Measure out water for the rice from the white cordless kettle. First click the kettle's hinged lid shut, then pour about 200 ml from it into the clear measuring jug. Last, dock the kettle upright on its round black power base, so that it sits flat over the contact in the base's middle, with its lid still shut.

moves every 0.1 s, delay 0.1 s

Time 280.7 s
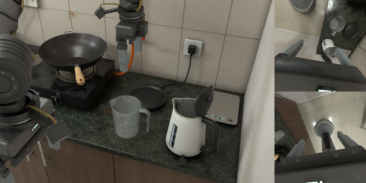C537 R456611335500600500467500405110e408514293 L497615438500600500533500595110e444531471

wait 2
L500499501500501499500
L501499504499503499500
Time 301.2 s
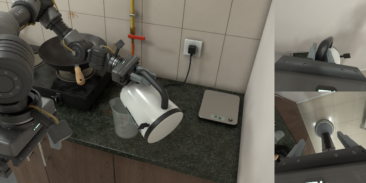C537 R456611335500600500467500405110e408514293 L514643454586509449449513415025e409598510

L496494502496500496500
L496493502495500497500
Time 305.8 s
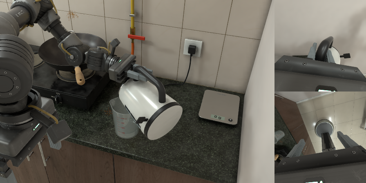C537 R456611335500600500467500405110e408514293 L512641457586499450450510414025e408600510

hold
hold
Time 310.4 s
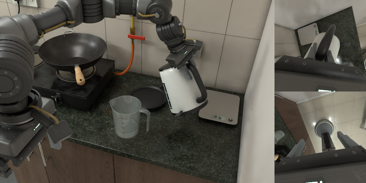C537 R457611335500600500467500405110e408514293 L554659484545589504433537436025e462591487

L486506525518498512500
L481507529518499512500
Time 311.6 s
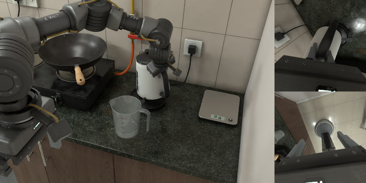C537 R456611336500600500467500405110e408514293 L527679516511582556419540457024e465596485

hold
L498495499504500502500
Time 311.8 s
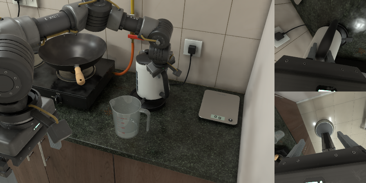C537 R456611335500600500467500405110e408514293 L528679516511582556419540457024e465596484

L498495499505500503500
L498495499505500502500
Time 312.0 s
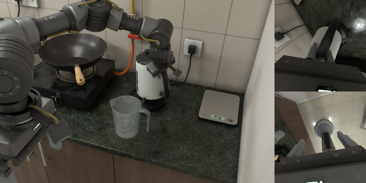C537 R456611335500600500467500405110e408514293 L528679516510582557419540457024e466596483

L498495498504500502500
hold
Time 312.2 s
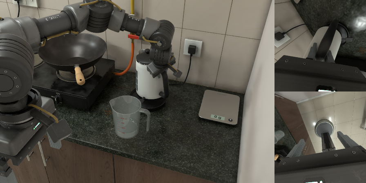C537 R456611335500600500467500405110e408514293 L528679516510581558419540458024e467596483

hold
L496500497501500504500
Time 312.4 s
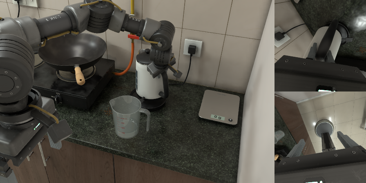C537 R456611335500600500467500405110e408514293 L527679516509581558418539458024e467596483

L495505496500500508500
L494508495499500509500
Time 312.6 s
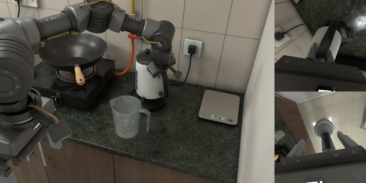C537 R456611335500600500467500405110e408514293 L527679516508581557418538458024e467597482

L495506495500500507500
L496506497501501505500
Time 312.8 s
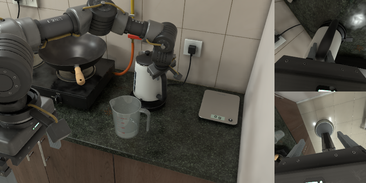C537 R456611335500600500467500405110e408514293 L526683515502584555415530456024e470599479

L497505498
L498505499
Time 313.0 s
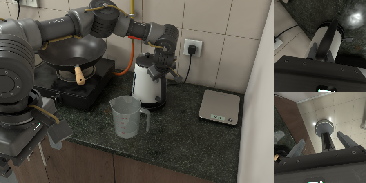C537 R457611335500600500467500405110e408514293 L526685515500584554414528457024e471600478

L498504498
hold
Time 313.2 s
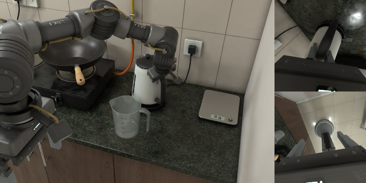C537 R456611335500600500467500405110e408514293 L526687515501584554414528457024e472601477

hold
hold
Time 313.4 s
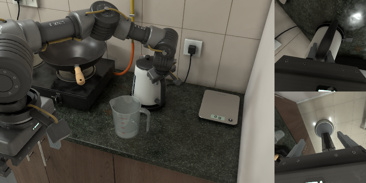C537 R456611335500600500467500405110e408514293 L526687514501584554414529457024e472601477

hold
L498501500499499500521
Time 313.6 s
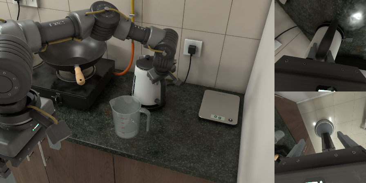C537 R456611335500600500467500405110e408514293 L526687514501584555414528457024e472601477

hold
hold
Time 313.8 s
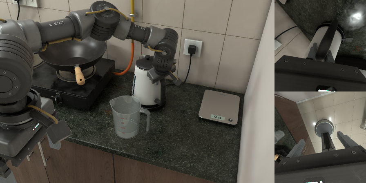C537 R456611335500600500467500405110e408514293 L526687515501584554415528457024e471601478

hold
L501497499
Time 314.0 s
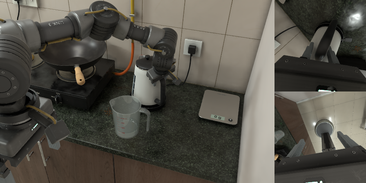C537 R456611335500600500467500405110e408514293 L525687514500584553415528456045e472601477

L500482489
L500465478500500500540e499477504
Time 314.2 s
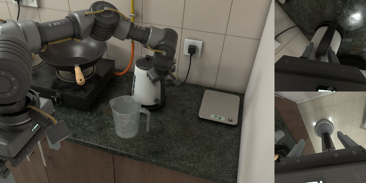C537 R456611335500600500467500405110e408514293 L525686514500584554415528456045e472600478

Re499500500 L500454473500500500540e500469501
L499450475500500500540e502463497
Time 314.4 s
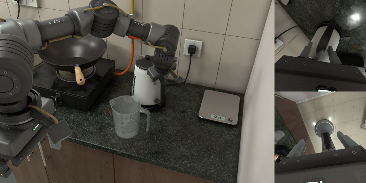C537 R456611335500600500467500405110e408514293 L526678509500584554415528456067e471593478

L500448480500500501536e502457493
L500451487e501455491
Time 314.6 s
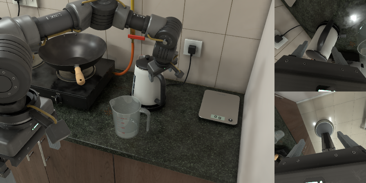C537 R456611335500600500467500405110e408514293 L525671505501584554415528456088e471590478

L499468494e499467493
L499487498e500486496
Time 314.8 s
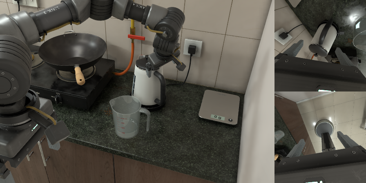C537 R456611335500600500467500405110e408514293 L526658502500584554414528457110e471577476

hold
hold
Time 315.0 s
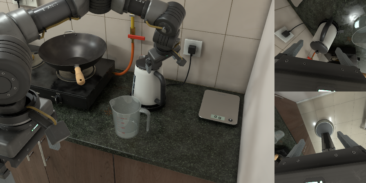C537 R456611335500600500467500405110e408514293 L525657502500584554414528456110e471577475

hold
L500500500
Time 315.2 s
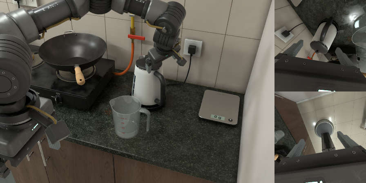C537 R456611335500600500467500405110e408514293 L525657502500584554414528456110e472577475

hold
hold
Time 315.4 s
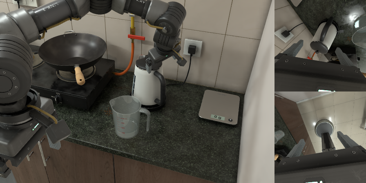C537 R456611335500600500467500405110e408514293 L525657502500584554414527456110e472577475

hold
hold
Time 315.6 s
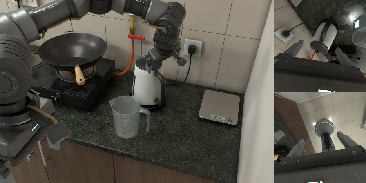C537 R456611335500600500467500405110e408514293 L525657502500584554414527456110e472577475

hold
hold
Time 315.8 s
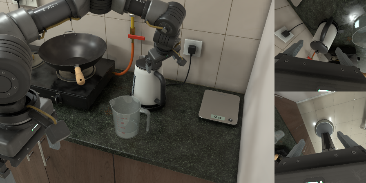C537 R456611335500600500467500405110e408514293 L525657502500584554414527456110e472577475

hold
hold
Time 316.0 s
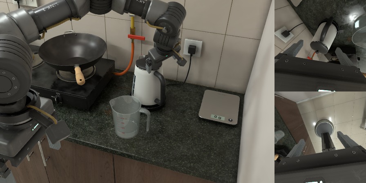C537 R456611335500600500467500405110e408514293 L525657502500584554414527456110e472577475

hold
hold
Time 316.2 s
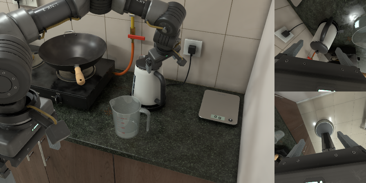C537 R456611335500600500467500405110e408514293 L525657502500584554414527456110e472577475

hold
hold
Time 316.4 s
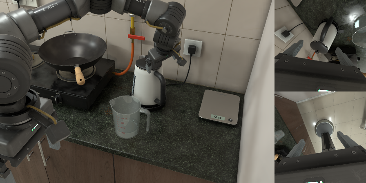C537 R456611335500600500467500405110e408514293 L525657502500584554414527456110e472577475

hold
hold
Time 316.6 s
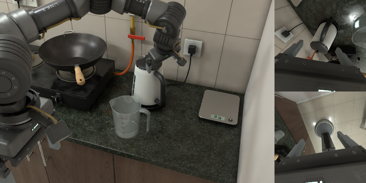C537 R456611335500600500467500405110e408514293 L525657502500584554414527456110e472577475

done
